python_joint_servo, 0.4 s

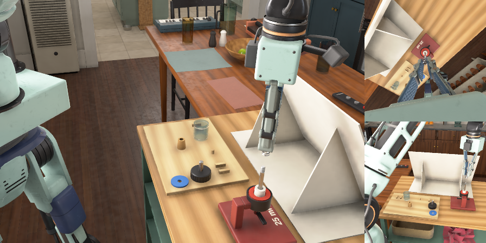R joints -10 42 4 67 -2 71 2, 624 123 216, -1 0 -100, 20 -98 0, 13. Torso joints 430. Base. Camera 770 -431 566, -43 75 -50, 87 50 1
arm.servo_j([-0.166, 0.733, 0.064, 1.176, -0.043, 1.238, 0.029])
arm.gripper.move(0.013)
torso.move(0.430)
base.move(0.000, 0.000, 0.000)

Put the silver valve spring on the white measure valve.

arm.servo_j([-0.165, 0.753, 0.063, 1.211, -0.043, 1.183, 0.028])
arm.gripper.move(0.008)
